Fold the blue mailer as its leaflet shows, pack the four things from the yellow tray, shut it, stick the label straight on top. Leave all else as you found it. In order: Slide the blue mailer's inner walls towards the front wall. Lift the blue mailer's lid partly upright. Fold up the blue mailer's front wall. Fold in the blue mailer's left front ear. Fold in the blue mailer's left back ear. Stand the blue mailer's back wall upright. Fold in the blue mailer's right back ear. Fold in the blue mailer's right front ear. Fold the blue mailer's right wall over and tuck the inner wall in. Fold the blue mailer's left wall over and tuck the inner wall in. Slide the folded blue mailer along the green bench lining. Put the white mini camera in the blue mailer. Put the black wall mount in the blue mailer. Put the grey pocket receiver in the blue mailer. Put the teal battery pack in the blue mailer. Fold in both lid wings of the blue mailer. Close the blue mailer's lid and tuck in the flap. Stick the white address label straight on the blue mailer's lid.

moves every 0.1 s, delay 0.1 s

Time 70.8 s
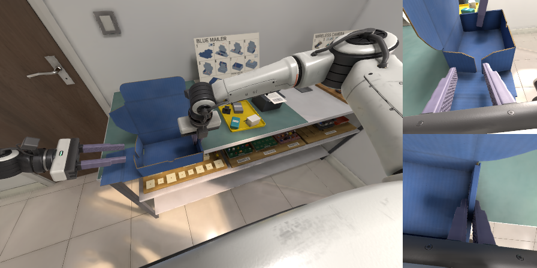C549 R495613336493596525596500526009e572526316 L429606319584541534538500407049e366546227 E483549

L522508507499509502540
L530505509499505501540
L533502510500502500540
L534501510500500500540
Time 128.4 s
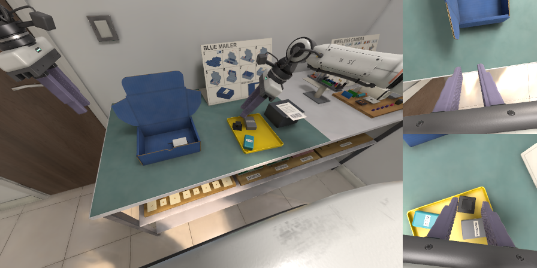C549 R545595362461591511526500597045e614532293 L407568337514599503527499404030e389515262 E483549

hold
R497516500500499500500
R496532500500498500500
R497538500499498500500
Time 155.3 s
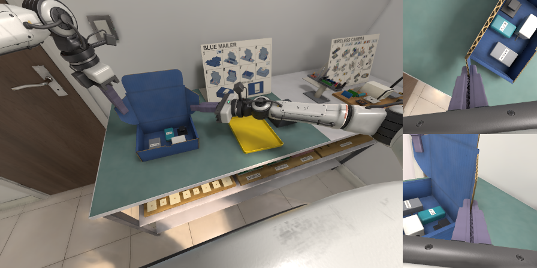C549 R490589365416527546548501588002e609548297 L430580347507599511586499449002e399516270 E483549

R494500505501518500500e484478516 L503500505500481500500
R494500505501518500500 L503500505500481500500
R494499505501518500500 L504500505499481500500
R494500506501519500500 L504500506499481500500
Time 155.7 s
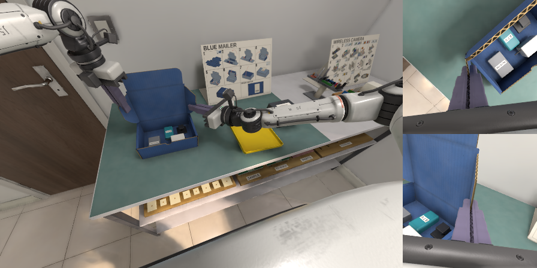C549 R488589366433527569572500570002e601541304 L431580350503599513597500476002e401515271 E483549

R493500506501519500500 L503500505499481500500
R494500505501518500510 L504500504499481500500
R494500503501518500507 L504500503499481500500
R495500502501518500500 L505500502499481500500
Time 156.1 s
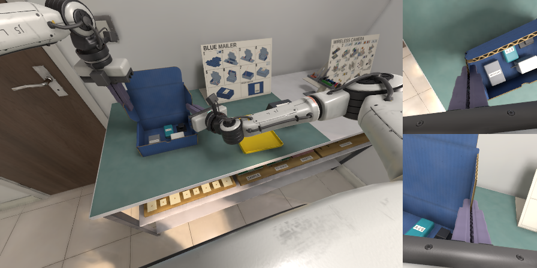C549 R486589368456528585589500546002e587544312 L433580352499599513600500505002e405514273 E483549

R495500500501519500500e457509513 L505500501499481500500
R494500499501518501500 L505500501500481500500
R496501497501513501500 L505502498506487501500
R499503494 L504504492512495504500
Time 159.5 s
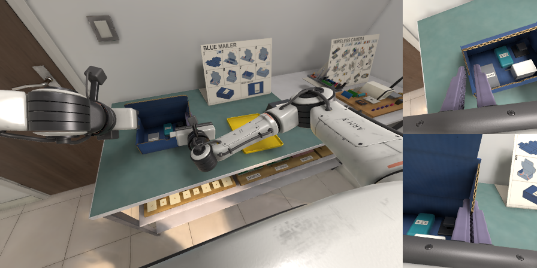C549 R486595361479523595598501522002e569553315 L439579332489574567599510505016e387498249 E483549

L480483497494515507500
L477483501494516507500
L479482505494516507500
L483482508494515507500
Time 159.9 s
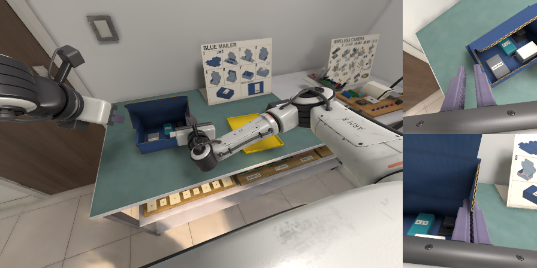C549 R486595361479523595598501522002e569553315 L432573331496578563597519483016e382497240 E483549

L488481512494515507500
L493481516494516508500
L498481519494516508500
L502483520494515507500
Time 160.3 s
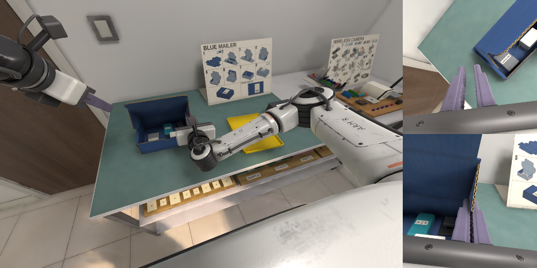C549 R486595361479523595598501522002e569553315 L426563337501584555586527456016e383496241 E483549

L508486518494515507500
L515492514494516507540
L522498511495516507540
L526502509495515507540
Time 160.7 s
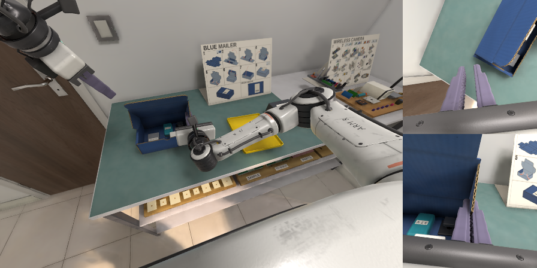C549 R486595361479523595598501522002e569553315 L430558344504588547572530438016e388496248 E483549

L528504508495515508540e524497523
L529505507495516507532e525498523
L529505507494515507500
L529505507494515507500
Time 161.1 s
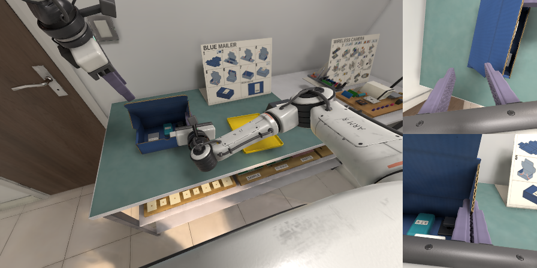C549 R486595361479523595598501522002e569553315 L442559347504592538552531420056e398495258 E483549

L530505507495515507500
L526506503495513505500
L518510491496508502500
L509515482497502500500
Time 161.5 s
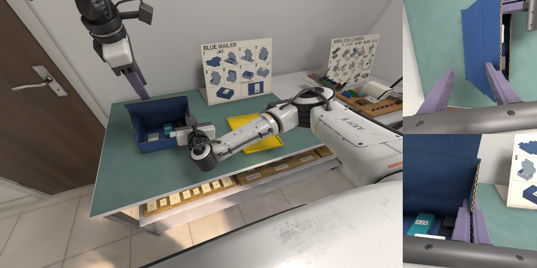C549 R486595361479523595598501522002e569554315 L456562349502596529528527408059e410497268 E483549

L506521482497500499500
L504528488495500498500
L502533497494500498500
L499531502496499498500
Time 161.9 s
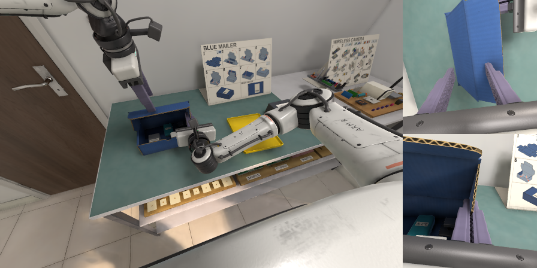C549 R486595361478520595597501522002e569554315 L458571344504597524527522406059e409501269 E483549

L498523504503499500500
L498517503509499503500e495495494
L497513503512499504500e496490492
L497510504511500503500
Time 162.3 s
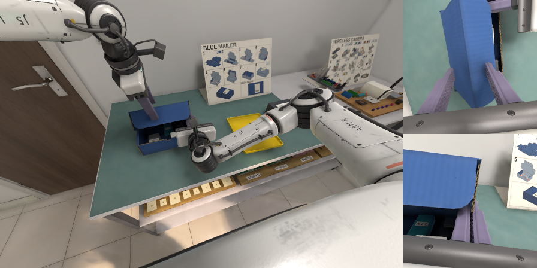C549 R486595361478521595597501522002e569554316 L457578345501595530527529408059e408500268 E483549

L498507503507500502500
hold
hold
L499502500500500499463
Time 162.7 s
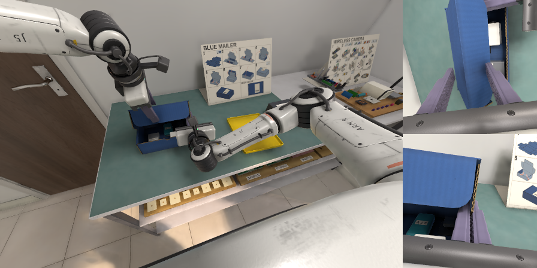C549 R486595361479522595598501522002e569554315 L457580346499593538526537411060e408499267 E483549

hold
hold
hold
hold
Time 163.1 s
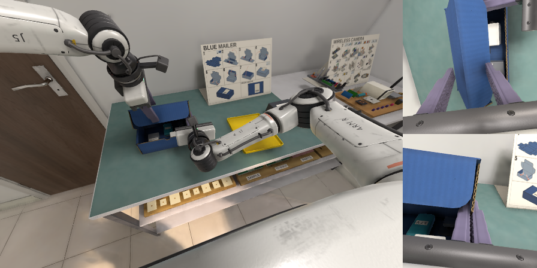C549 R486595361479523595598500522002e568554315 L457580346500593537526536410055e407499267 E483549

L500501501
hold
hold
hold
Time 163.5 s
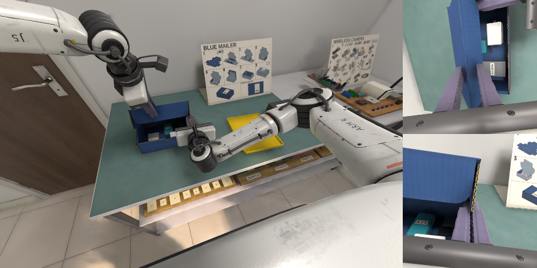C549 R487595361479522595598500522002e568554315 L456580347499592539526538411026e407499267 E483549

hold
R499499500500500499512
hold
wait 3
R500501500499500500500
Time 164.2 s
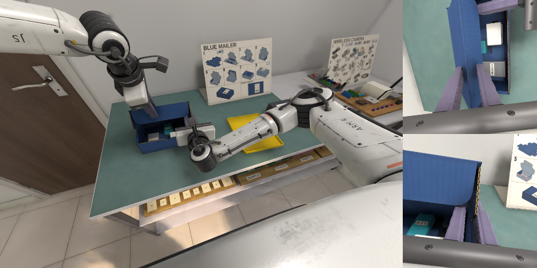C549 R486595361479522595598500522015e568554315 L457580346499592539526537411026e407499267 E483549

R501499496
R505496481
R508493467
R512492463
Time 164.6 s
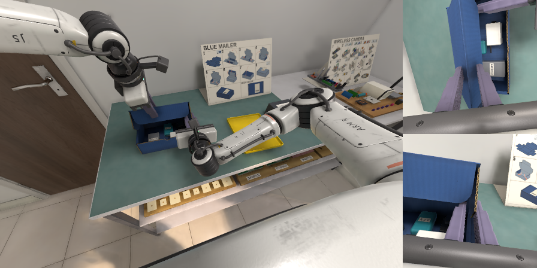C549 R488593353479523595598500522014e569554315 L457580346499592538526537411026e407499267 E483549

R517492469500501500516
R528494486
R535496503500501502500e537488496 L500502501
R536494517497502508500 L499502503499503499500
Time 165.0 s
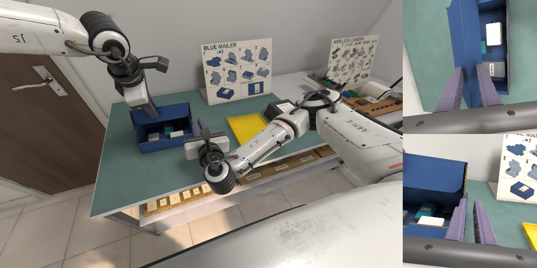C549 R499590346479523595598502521014e578553314 L457580346499592538526537411025e407499267 E483549

R533493524494502514500 L499503503501505500500
R533494525493503517500 L499508498507503502500
R535495522493503517500 L501513493512501503500
R536497518492503516500 L501516491514500504500
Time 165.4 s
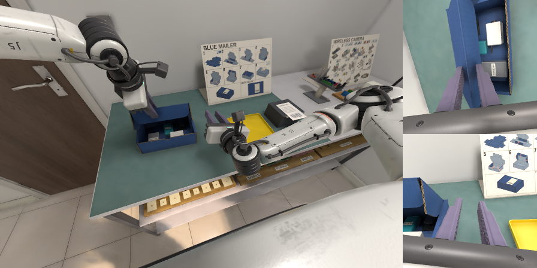C549 R514587356477526594595527516030e601547304 L457582345499588547520546414024e406498266 E483549

R536499516492503516500 L501517491515500504500
R537499515493503517500 L501517492515500504500
R538500515493503517500 L500518492514500503500e506502505
R538500516493502516500 L500518493514500503500
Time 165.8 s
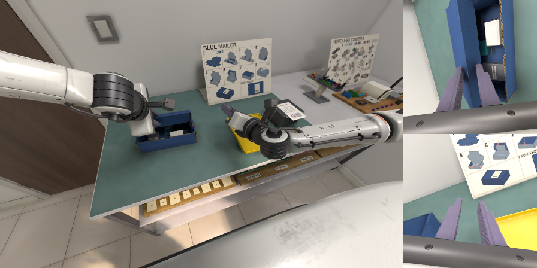C549 R531587362474530592585552508030e619543287 L458588342495575566517566427024e408496265 E483549

R538499515493502516500 L501516494511500502509
R537499515493503516500 L501512494499500499500e495511504
R537500515492503517500 L501509494488500497514e491505498
R538500514492502517500 L500505495483499496500
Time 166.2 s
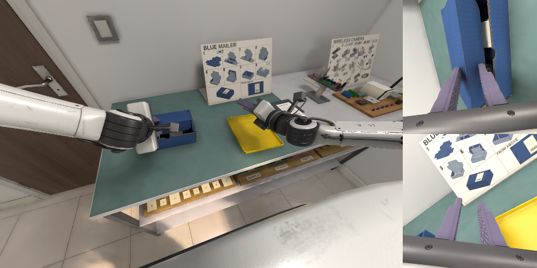C549 R548587368469532590569572498030e629539270 L458593339494574568516567428040e407500267 E483549

R538499511493502516500 L501506495482500495504
R538500506493503516500 L501505495482500494500
R539501500493503515500 L501504495482500494504
R543502491492502513500e508498463 L501505495482500495500
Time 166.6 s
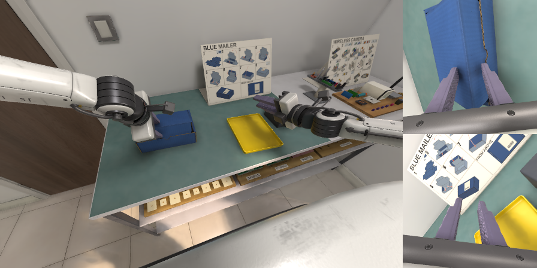C549 R566586370465533587549586487030e633537256 L459594337500589545521544413049e405500266 E483549

R546503483492502512500 L502506495482500495500
R545504476492502512500 L502506494482500495500
R544504473492502511500 L502506495482500495500
R544504473492502511500 L501508495482500496500
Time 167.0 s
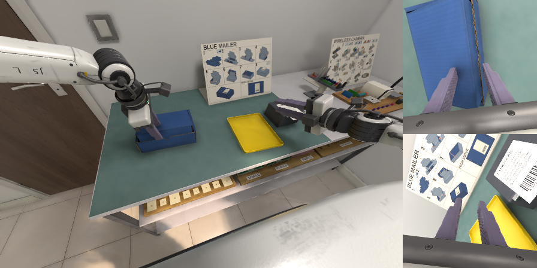C549 R585587360461537584532591475030e634534237 L459595335506598520523518404049e406506270 E483549

R544504473492502511500 L501512495484500496503
R543505474492502511500 L501517496489500497500
R541509477492502511500 L501518497495500499500
R536520485494501508500 L500512498498500500500
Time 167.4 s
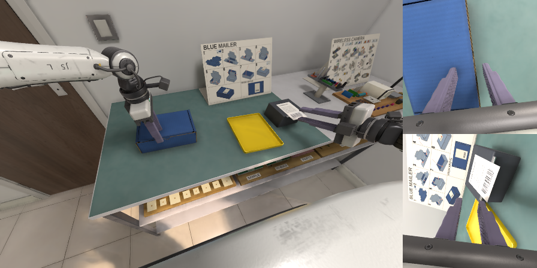C549 R605590348457539581515592464030e633531225 L460601334510599503523501403049e408514275 E483549

R527526493497500504500
R513517499
hold
hold
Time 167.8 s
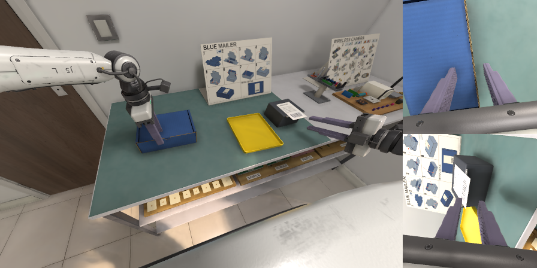C549 R612597346456539580511592462030e633535226 L460601334510599503523500403051e408514275 E483549

R500501500
hold
hold
R497500511
R494500522
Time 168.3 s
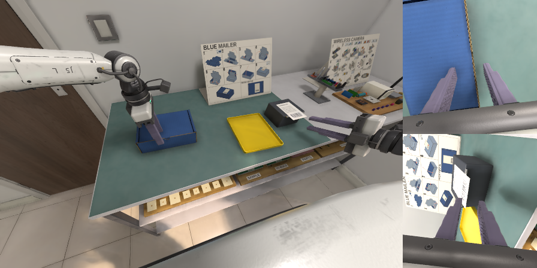C549 R611597348456540580512591461030e633535228 L460601334510599503523501403052e408514275 E483549

R492500526
R493500524
R494500519
R496501513
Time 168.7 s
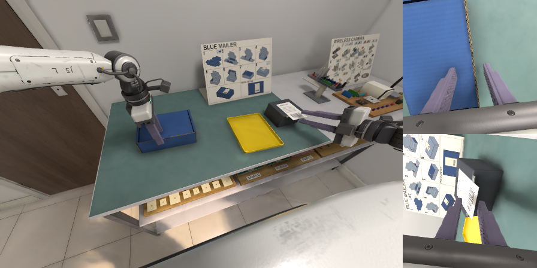C549 R608597358456540580512591461030e634536237 L460601334510599503523500403051e408514275 E483549

R499501507
hold
R500500500
R500500500500500500470
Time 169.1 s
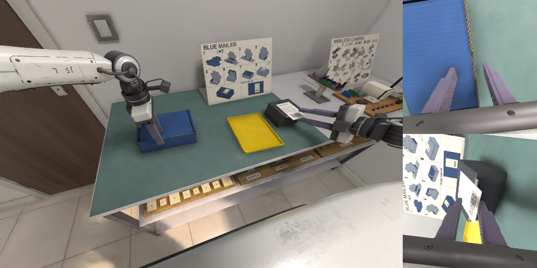C549 R608597360456540580512591461030e634536239 L460601334510599503523500403051e408514275 E483549

hold
hold
hold
hold
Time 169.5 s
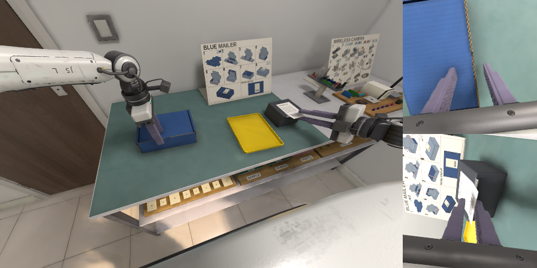C549 R608597360456540580512591461008e634536239 L460601334510599503523500403051e408514275 E483549

hold
R499497500
R498478499
R493460499
